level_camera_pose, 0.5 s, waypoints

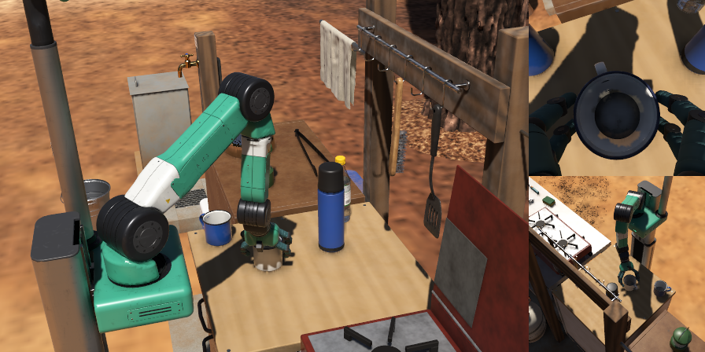R -44 1016 1575, 9 81 58, 99 0 -16, 96, tips 19 -57 146, 18 55 146, -18 54 146, -18 -56 146. Camera 1072, -2 45 89, 100 5 0
R489754644509581558599500484096t500500500i500500500m500500500r500500500

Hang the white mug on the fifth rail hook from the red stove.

R489754644509581558599500484080t500506500i500489500m500489500r500510500
